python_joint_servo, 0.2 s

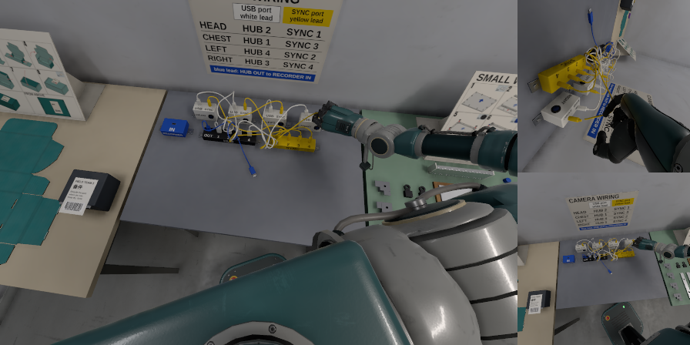R joints 9 82 -56 102 82 22 -86, 500 -391 152, 84 -32 -44, 34 94 -2, 16, tips 17 28 107, 19 75 116, 6 43 74, -10 40 66, -21 39 60. Torso joints 842. Base. Head -18 65. Camera 122 -34 739, 39 -12 -91, -31 -95 -1
arm.servo_j([0.164, 1.439, -0.979, 1.780, 1.436, 0.387, -1.504])
arm.gripper.move(0.016)
arm.move_thumb(0.017, 0.028, 0.107)
arm.move_index(0.019, 0.075, 0.116)
arm.move_middle(0.006, 0.043, 0.074)
arm.move_ring(-0.010, 0.040, 0.066)
arm.move_little(-0.021, 0.039, 0.060)
torso.move(0.842)
base.move(0.000, 0.000, 0.000)
head.move(-0.316, 1.142)

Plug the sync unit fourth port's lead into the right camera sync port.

arm.servo_j([0.147, 1.490, -0.976, 1.843, 1.420, 0.422, -1.463])
arm.move_thumb(0.017, 0.028, 0.106)
arm.move_index(0.016, 0.078, 0.108)
arm.move_middle(0.007, 0.043, 0.074)
arm.move_ring(-0.010, 0.040, 0.067)
arm.move_little(-0.020, 0.039, 0.060)
torso.move(0.837)
base.move(0.000, 0.000, -0.001)
